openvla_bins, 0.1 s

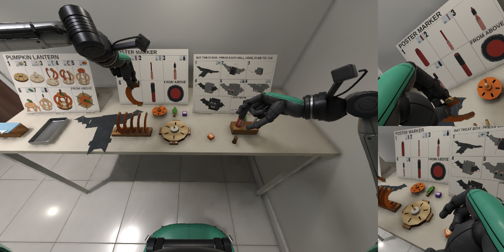R 173 -24 387, -75 53 40, -17 -73 66, 34, tips 15 13 124, 15 81 125, 7 43 74, -10 40 66, -22 39 59. L -208 -152 459, -4 56 82, 16 82 -55, 0, tips 15 -39 124, 25 -52 126, 5 -53 125, -10 -41 59, -20 -38 54. Base. Head 0 40. Camera 487, 0 -68 -74

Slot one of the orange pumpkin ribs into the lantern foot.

128 128 128 128 128 128 90 128 128 128 128 128 128 128 128 128 128 128 128 128 128 128 135 127 129 127 144 145 0 128 128 128 128 128 128 128 128 128 128 128 128 128 128 128 128 128 128 128 128
